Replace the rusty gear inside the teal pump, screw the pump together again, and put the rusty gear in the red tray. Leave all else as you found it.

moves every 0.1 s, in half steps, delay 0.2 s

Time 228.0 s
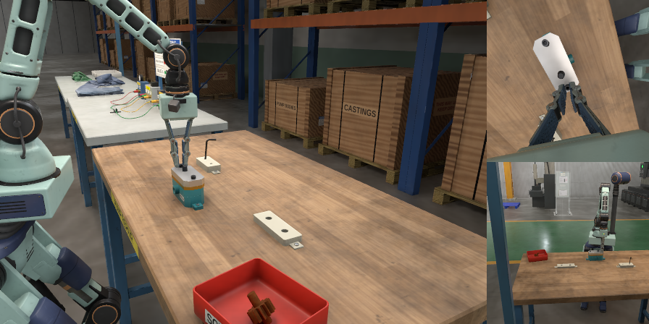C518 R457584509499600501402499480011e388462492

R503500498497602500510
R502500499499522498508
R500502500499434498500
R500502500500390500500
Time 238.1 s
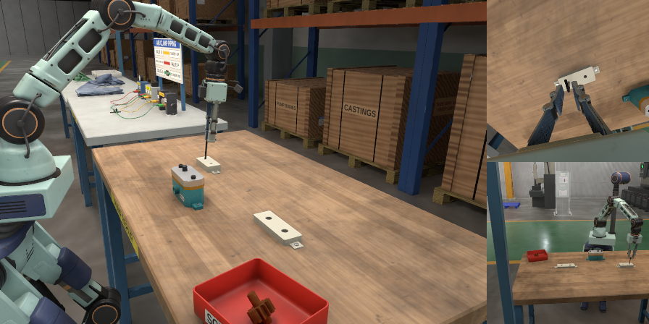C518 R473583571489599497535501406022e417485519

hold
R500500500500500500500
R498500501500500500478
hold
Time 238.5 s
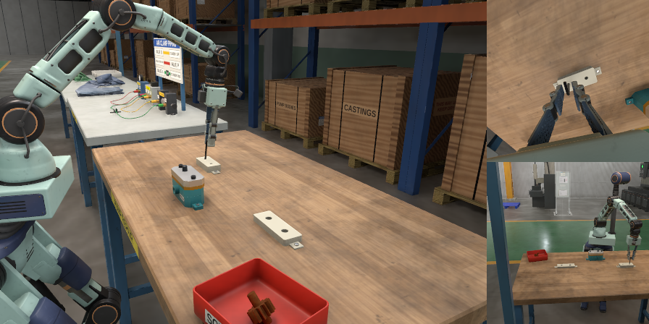C518 R472586571489599499535503406022e418486518

hold
hold
hold
hold
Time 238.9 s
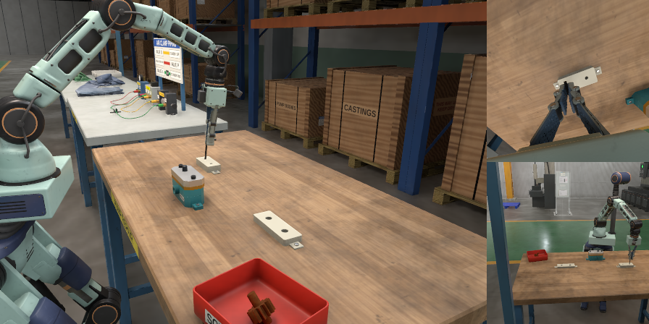C518 R472586571489599499535503406005e417486519

hold
hold
R503480500
R504460499
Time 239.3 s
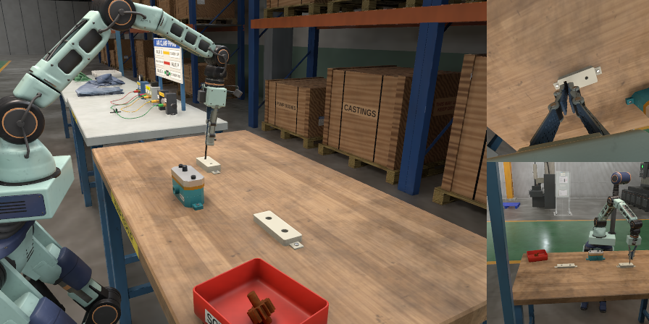C518 R472586571489599499535503406005e417486518

R504446492
R503440478499498498500
R500432453500494497500
R496428428500490497500
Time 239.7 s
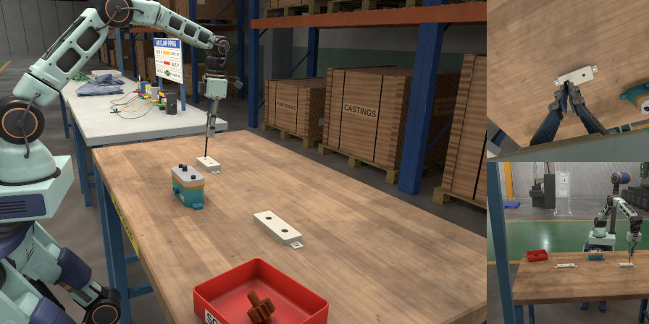C518 R473577570489599499535502406005e416484517

R498436407500490497500
R504450395499490496500
R508464387499490496500
R508472384500490497500
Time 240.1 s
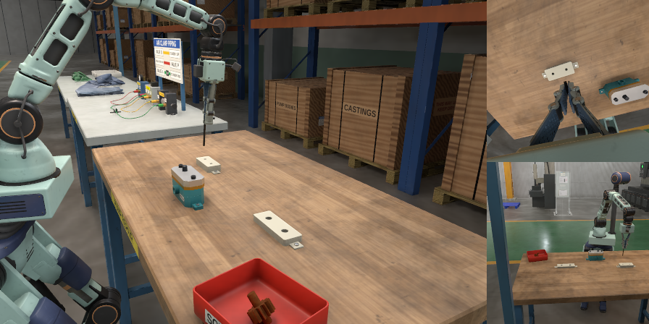C518 R473563553493600499541502409005e409474507

R510476383500490497500
R509480386500490497500
R503488390500492497500
R499496398500492497500
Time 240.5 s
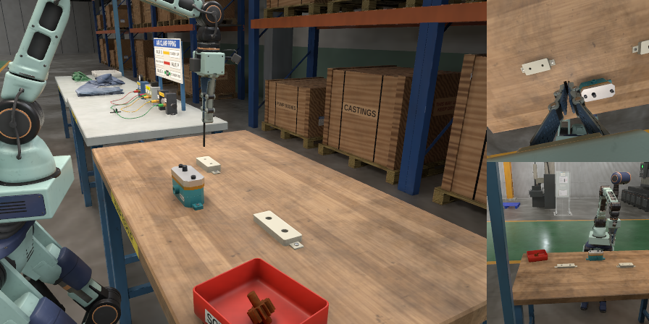C518 R475557528496600499548501412005e401467495

R495504406499494496500
R494510415499496498500
R491516417499496498500
R490518423499496498500
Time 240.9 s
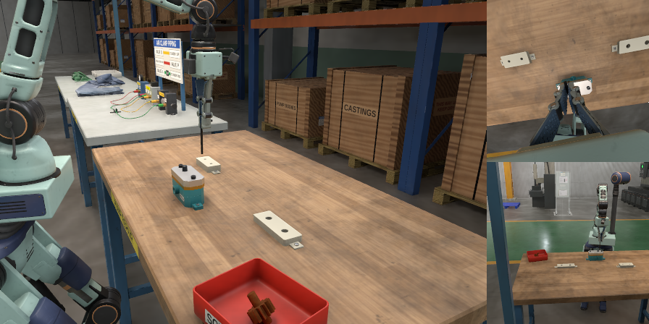C518 R475556506499600500553501415005e394463488

R491516437500496497500
R492510456
R498506477
hold
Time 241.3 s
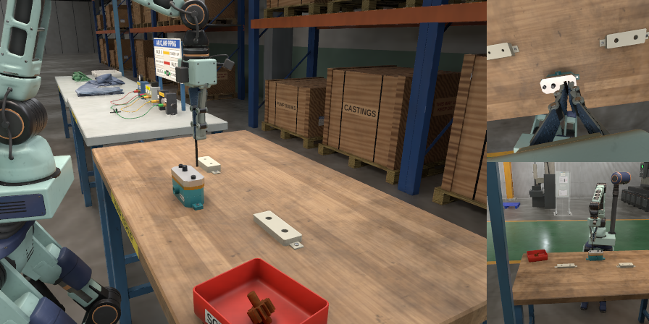C518 R473560491500600500555500417005e390462484

hold
hold
hold
hold
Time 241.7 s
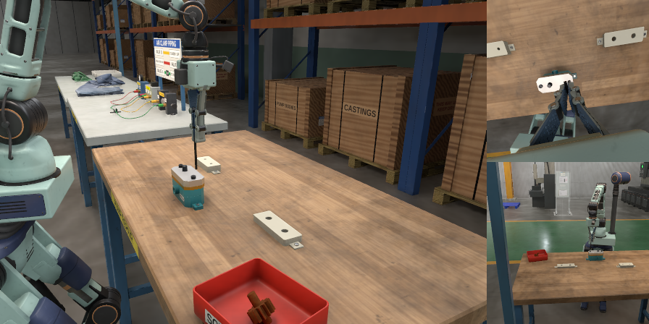C518 R473560489500600500555500417005e390462483

hold
R497500500
R496504498
R495506496
R496506495
R496506498
R496506498502500499500
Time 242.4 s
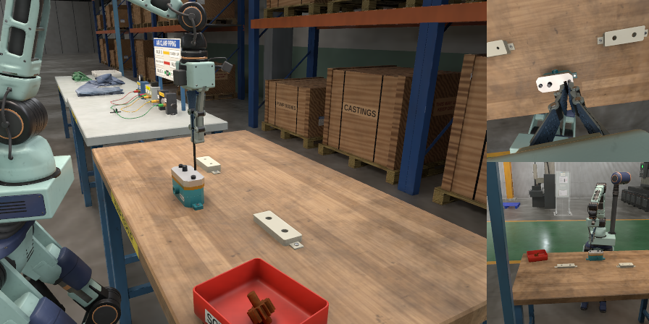C518 R472561489500600500555500417005e389461483

R495506496
R495506496
R496508498
R499508498
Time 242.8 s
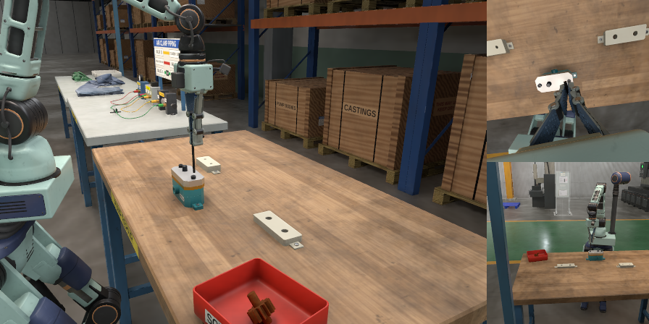C518 R471562488501600501555500417005e388461483

R500508500
R500510500
R500510500
R500510500
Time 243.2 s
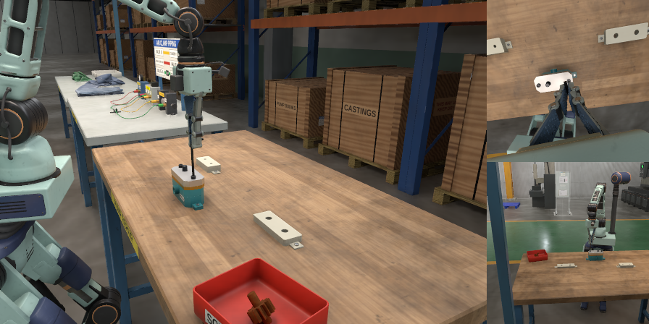C518 R470564488501600501555500417005e389461483

R500506500
R500500500
hold
hold
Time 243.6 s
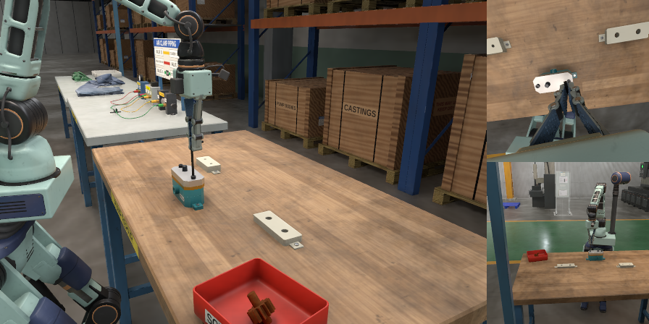C518 R470566488501600501555500417005e389461483

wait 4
R500500500500502500500
R500502500500512500500
R502502499500522500500
R502502499500526500500
R502502499500526500500
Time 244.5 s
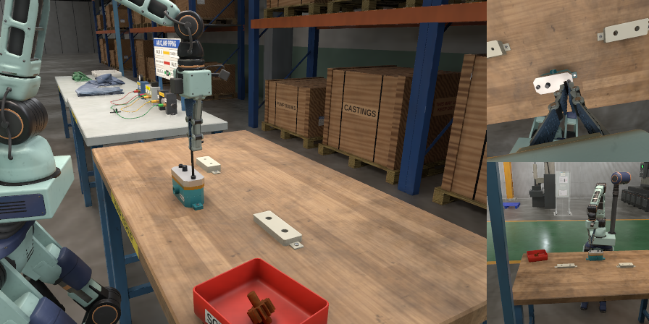C518 R470566488501600501550500414005e389461483

R502500499500528500500
R502500499500530500500
R500500497502530499500
R499500498502528499500
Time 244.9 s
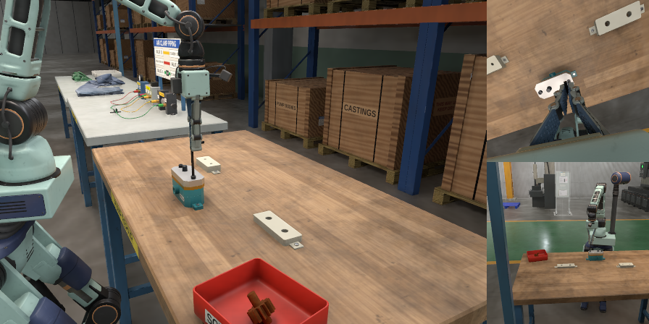C518 R471566487501600500533500405005e389462483

R500500500500522500500
R500502500500516500500
R500500500500512500500
R500500500500512500500
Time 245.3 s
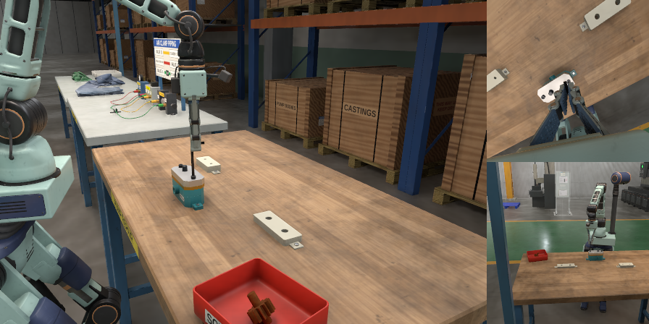C518 R471566487501600500516500401005e389461483

R500500500500512500500
R500500500502512499500
R500500500502512499500
R500502500500512500500
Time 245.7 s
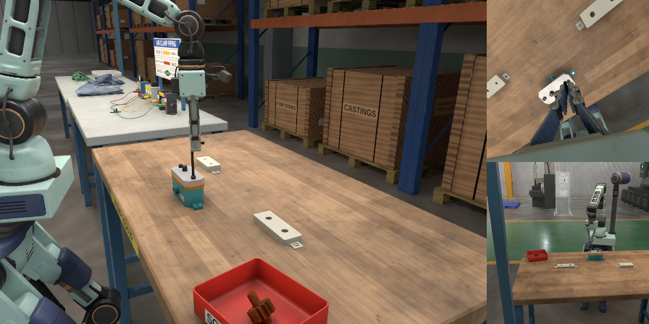C518 R471566487501600500509499400005e389461483

R500502500500512500500
R500500500503512500500
R500500500503512500500
R500500500500512500500
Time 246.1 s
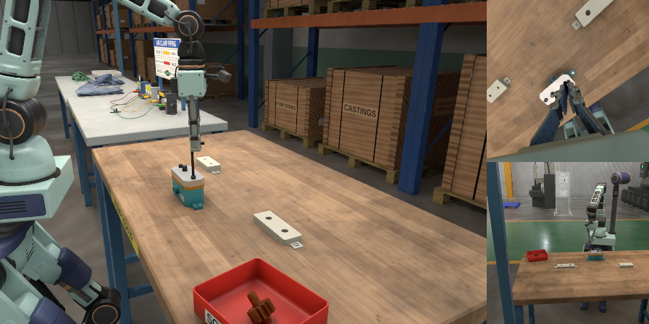C518 R471566486501600499503499400005e389461484

hold
hold
R500500500500500500500
hold
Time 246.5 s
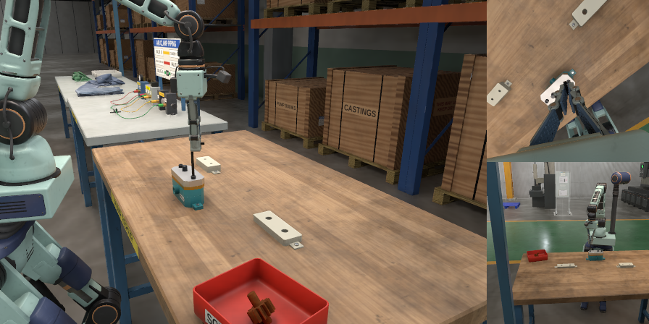C518 R471566486501600499498499400005e389461484

hold
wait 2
R500500500500496500500
R500500500503492500500
R500500500503494500500
